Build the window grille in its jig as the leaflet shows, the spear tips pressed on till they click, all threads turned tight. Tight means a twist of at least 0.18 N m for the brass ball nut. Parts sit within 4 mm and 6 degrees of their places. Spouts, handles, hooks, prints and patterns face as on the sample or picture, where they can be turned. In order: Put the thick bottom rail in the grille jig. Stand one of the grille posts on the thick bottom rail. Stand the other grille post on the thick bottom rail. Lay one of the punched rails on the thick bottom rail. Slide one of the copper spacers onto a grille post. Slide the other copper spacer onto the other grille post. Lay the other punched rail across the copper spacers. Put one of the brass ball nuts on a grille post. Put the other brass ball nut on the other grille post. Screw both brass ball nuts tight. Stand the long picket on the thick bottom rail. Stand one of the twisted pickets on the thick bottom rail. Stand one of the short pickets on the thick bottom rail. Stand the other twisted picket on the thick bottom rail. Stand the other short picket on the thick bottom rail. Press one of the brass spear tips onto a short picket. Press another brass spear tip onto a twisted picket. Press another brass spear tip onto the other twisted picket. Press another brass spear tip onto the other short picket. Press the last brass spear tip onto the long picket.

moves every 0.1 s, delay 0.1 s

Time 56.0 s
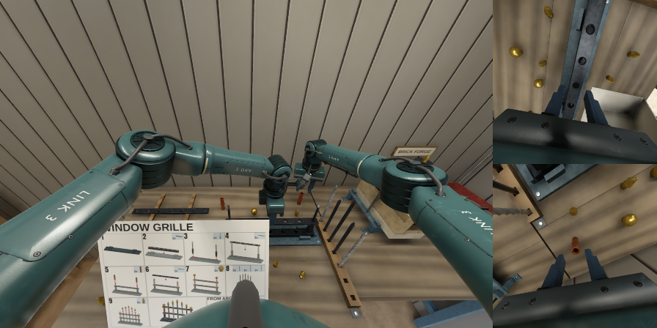C537 R562632376498600501403498524038e579555305 L520621335500600501500501400037e456541308

R498507498 L457480515e463483502
R497515497500500499500 L453488520e461492500
R498524497 L454496525e466499499
R499529499 L456503528e472503498
R500526500 L458511530e481509499
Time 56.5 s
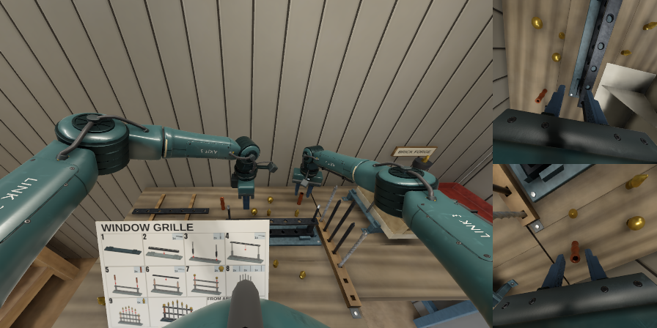C537 R562640375499600501403499524038e577558305 L497614345500600501500501400037e437534309

R500517500500500500470 L461515533e487513499
R500508500 L465519534e495519501
R500503500 L469523534e503521501
L475527530
L481527525
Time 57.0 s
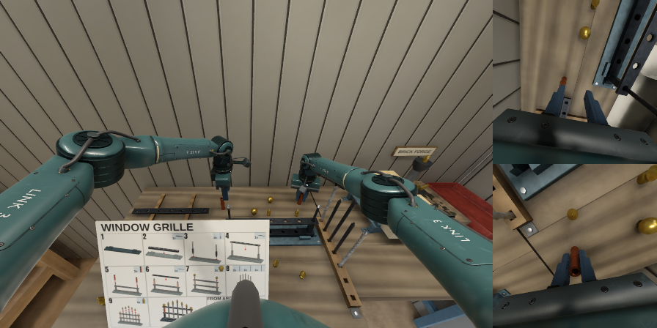C537 R562646375499600501403499524017e571564305 L478624362500600500500500400037e432541309

L489523516
L495516508
L499508503
L500503501
hold
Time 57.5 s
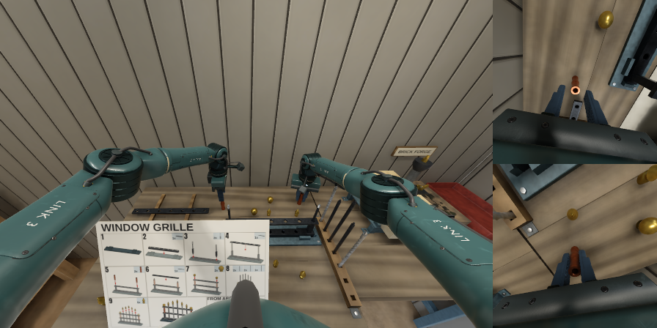C537 R562646375499600501403499524017e571563305 L474632368500600500500500400037e437550309

hold
R500493500
R500484500
R501470501500499500500
R501459500500497500500
R501450500500496500500
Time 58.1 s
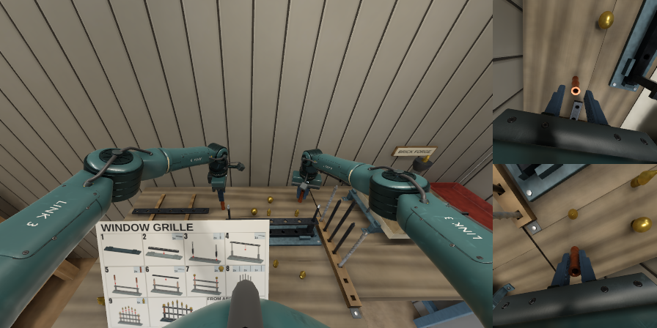C537 R562639375499600501403499524017e576559305 L474633368499600500500500400037e437550309

R500446499500496501500
R499444498499495501500
R500443497499495500500
R500444494499495500500
R500445490500495500500e515469494
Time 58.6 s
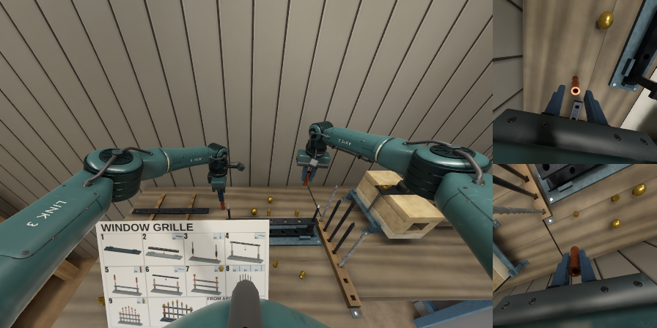C537 R562611374499600501401499515017e587544304 L474632368499600500500500400037e437550309

R499448483500494500500e518470491
R498451475499494500500e522474486
R498459465499495500500e527478482
R498469457499495500500
R497484450499495500500
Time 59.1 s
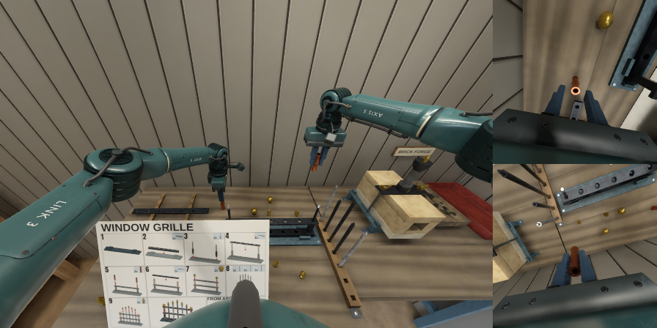C537 R561585363499600501400499505017e598529297 L474633368499600500500500400037e437550309

R496496447499496500500
R496510451499497500500
R497519459499497501500
R498521474
R499517487
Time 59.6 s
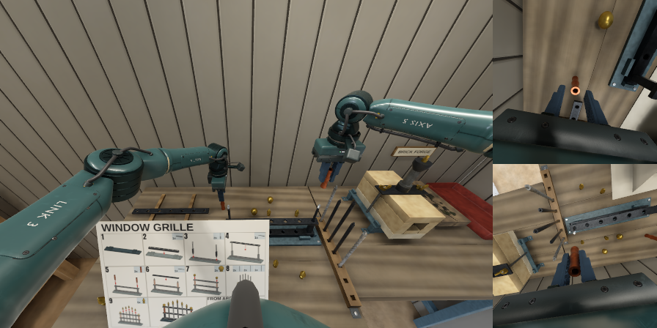C537 R559584339499600500400499498017e613529285 L474633368499600500500500400037e437550309

R499510496
hold
hold
hold
hold
R500507500
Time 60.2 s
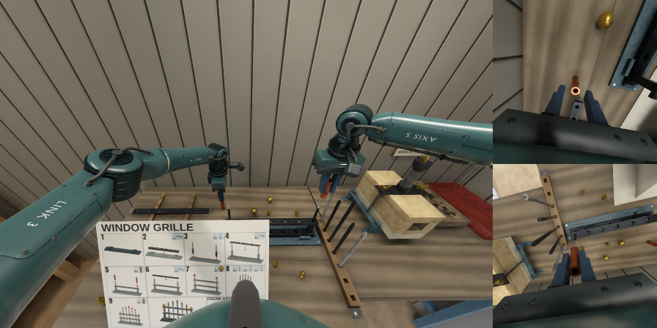C537 R559589335499600500400499497017e614531284 L474633368499600500500500400037e437550309

R500514500
R500520500501500500500e500503500
R500520500e499503501
R499515499e500506501
R499510499e500505501
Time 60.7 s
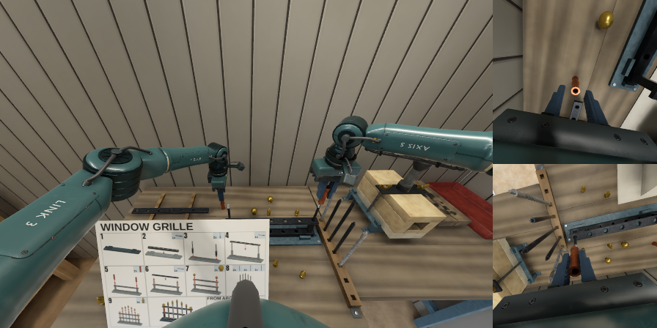C537 R559597335499600500400499497017e614532284 L474632368499600500500500400037e437550309

R500509500
R501509500
R500506500
R500502500
hold
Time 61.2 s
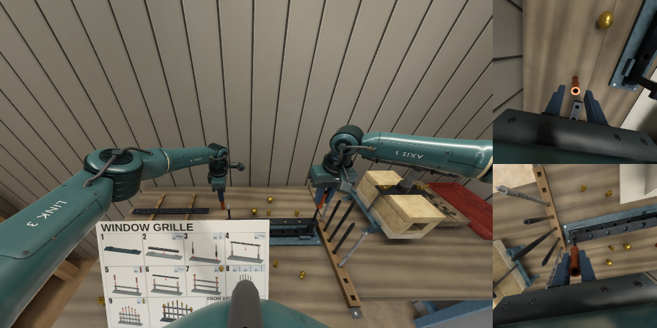C537 R559601335498600500400498498017e614535285 L474633368499600500500500400037e437550309

hold
R500507500
R500516500
R500527500
R500533500
R500534500
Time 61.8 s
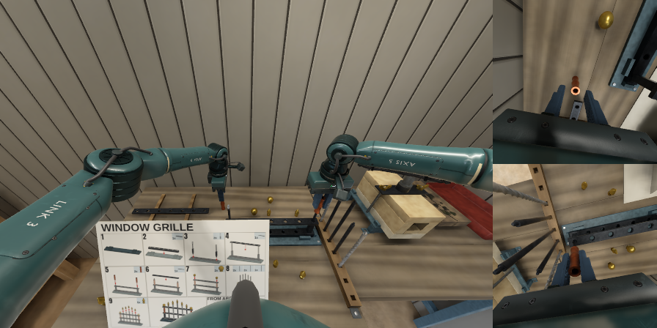C537 R559609335499600500400499498017e614537285 L474632368499600500500500400037e437550309

R500529500
R500521500
R500513500
R500505500
hold
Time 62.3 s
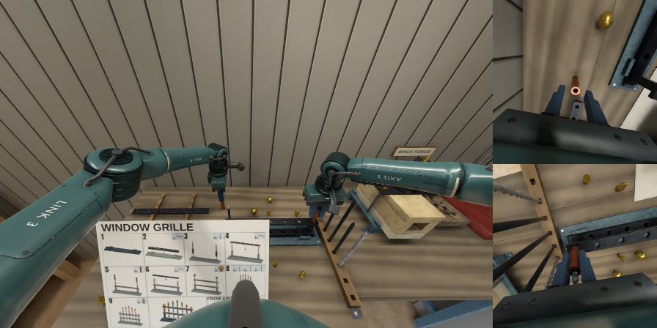C537 R559620335498600501400498498017e612543287 L474632368499600501500501400037e437550309

hold
R500502500500500500513
R500501500
hold
hold
hold
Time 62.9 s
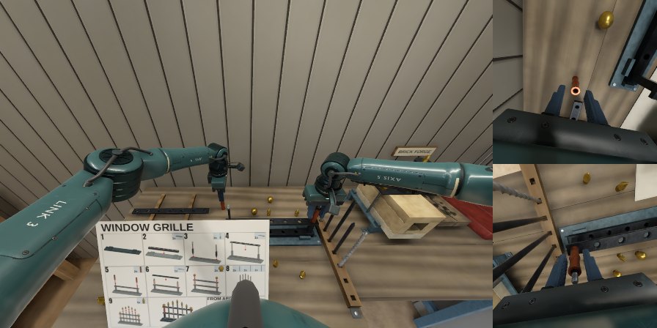C537 R559621335498600501400498498030e612543287 L474633368499600500500500400037e437550309

hold
hold
R501493500 L499507500
R501484500 L499514499500500501500
R500472500e503486497 L499524498
R500462500499501500519e503483497 L499528499
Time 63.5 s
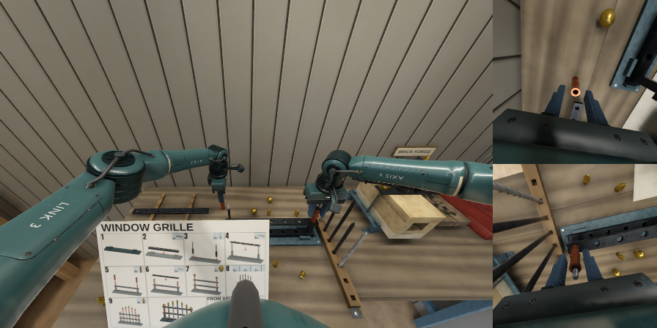C537 R559618335498600501400498498030e613542286 L474635368499600500500500400037e438552308

R503456502499503500500e503482496 L499525499
R508455505499506500500e503481495 L500517500500500500472
R519460513498510500500e502485496 L500509500
R529469522497513500500
R534486532497515500500 L500500500
